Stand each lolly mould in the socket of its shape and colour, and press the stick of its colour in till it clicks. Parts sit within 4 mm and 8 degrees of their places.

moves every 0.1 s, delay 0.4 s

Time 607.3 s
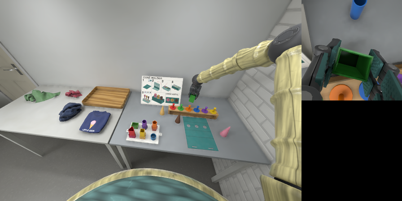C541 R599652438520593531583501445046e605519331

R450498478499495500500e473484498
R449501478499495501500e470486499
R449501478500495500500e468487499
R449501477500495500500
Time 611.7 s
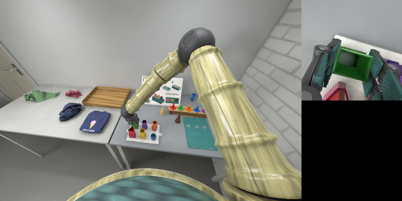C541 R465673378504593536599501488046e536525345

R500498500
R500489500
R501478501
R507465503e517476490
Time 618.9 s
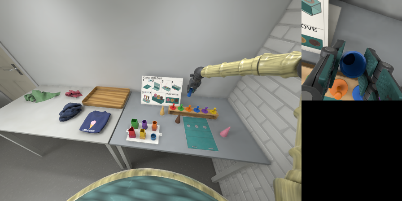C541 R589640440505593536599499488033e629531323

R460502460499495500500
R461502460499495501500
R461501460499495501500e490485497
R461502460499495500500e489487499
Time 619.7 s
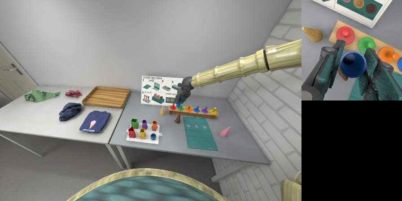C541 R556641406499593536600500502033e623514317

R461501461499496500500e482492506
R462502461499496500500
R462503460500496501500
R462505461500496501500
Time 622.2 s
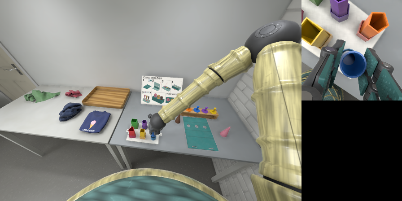C541 R504663351492593535598500522033e590521339

R500521500
R499518500
R500514499
R500507499
hold
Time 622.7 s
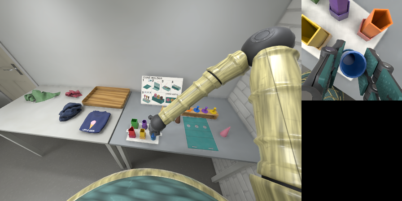C541 R504667352492593535598501522033e590525341

hold
R500500501
R500500501500500500519
hold
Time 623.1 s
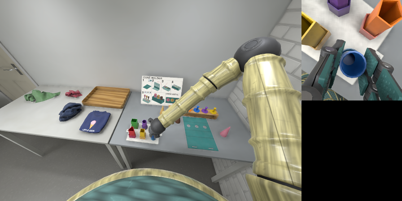C541 R504673351492593535598500522033e590531344

R500499500
hold
R500498499
R500491500
R500480501
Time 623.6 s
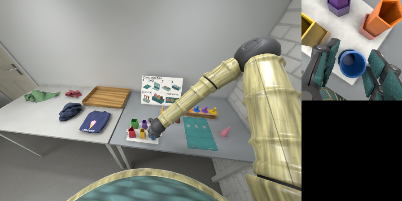C541 R504673352492593535598500522049e590531344

R502467502500501500497
R505458506500502500500
R511457514500503500500
R517460522499503500500
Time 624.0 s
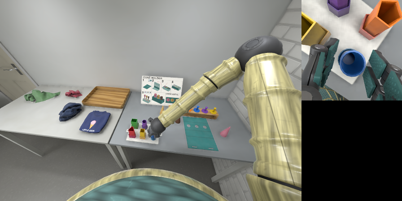C541 R504672352492593535598500522052e590529343

R523470530499503500500
R528481536500503499500
R530492539500504499500e519497489
R531500541499504500500
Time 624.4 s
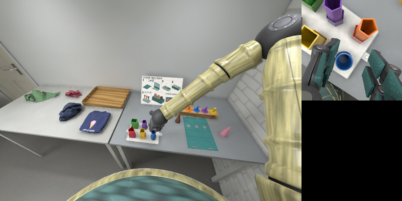C541 R506658354492593536598501520049e594514334

R532506540500504500500
R532508540500504500500
R530509539500504499500e512513503
R530509540500504499500e512515504
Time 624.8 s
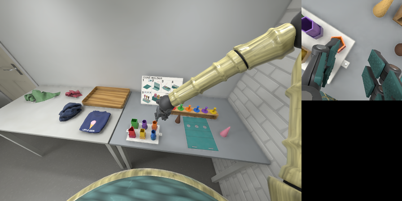C541 R517646368494593535599500515049e602506325

R532510540500504499500e511515504
R531510539500504500500e511515504
R529508538501503500500e509516505
R527508534501503499500e508515505
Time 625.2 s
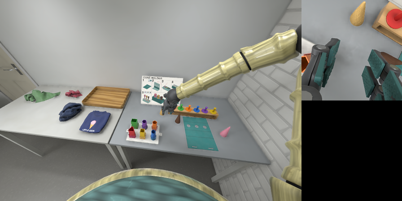C541 R532649387496594534600501509049e609511325

R521506526
R513504517500501500500
R506501509
hold
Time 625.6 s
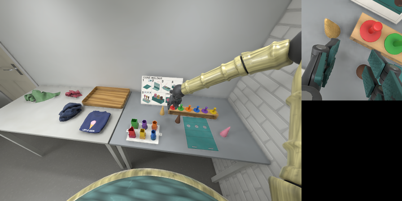C541 R544653403498594534600501503049e613518327

hold
hold
hold
hold
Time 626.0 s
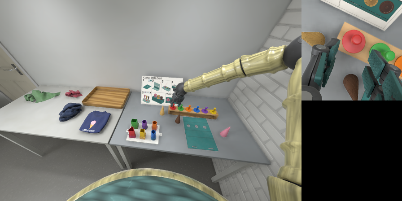C541 R552656413499594534600500501049e615523328

R499500499
hold
hold
hold
R500507508
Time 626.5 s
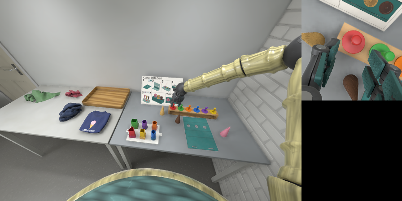C541 R552656413500594534600500501049e615522328

R501515516
R501524522
R502527523e493525516
R502523516e496522512
R501517509e496514508
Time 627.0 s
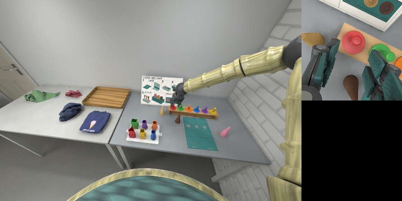C541 R552657415500594534600500501049e614523329

R500508503e497506504
R499502501e499501501
hold
R500499500500500500460
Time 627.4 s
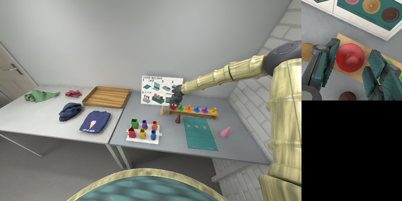C541 R553667423500594533600500501049e612533335

R500500499500500500460
R500500500500500500460
R500500500500500500471
R500500500
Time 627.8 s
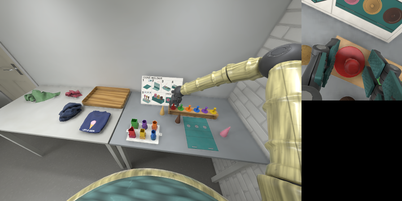C541 R553670424500594534600500501049e611534336

hold
R499498500
R499489500
R499478499e504488493
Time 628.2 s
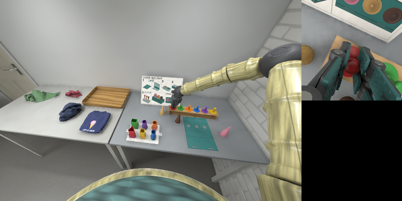C541 R553670424499594534600500501016e611534336

R497468497e506483489
R492465493500499500500e504480488
R479468485500498500500e497477490
R466476476500496500500e489477494
